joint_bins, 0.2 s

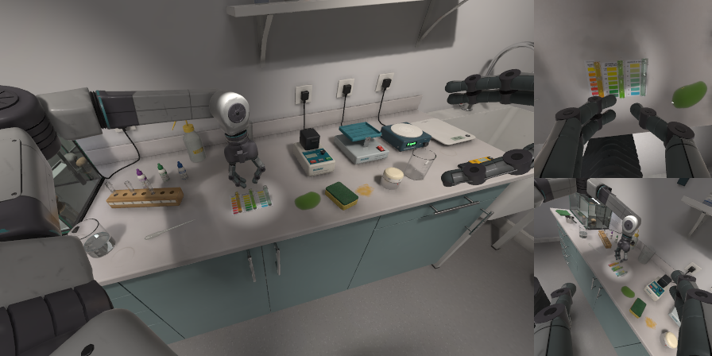R joints 72 41 -28 125 107 -74 61, 474 -32 1297, 8 89 -45, 93 10 36, 126, tips 0 -75 146, 12 74 147, -12 74 147. L joints -38 114 38 99 -73 74 -29, 515 374 1012, 6 -5 -100, 62 -78 8, 19, tips 0 19 145, 12 -17 146, -12 -17 146. Torso joints 258. Camera 134 47 1443, 63 43 -65, 52 -85 -6

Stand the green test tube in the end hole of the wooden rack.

128 128 128 129 128 128 128 255 128 128 128 128 128 128 128 128 128 114 145 124 116 133 120 142 45 128 128 128 128 128 128 128 128 128 128
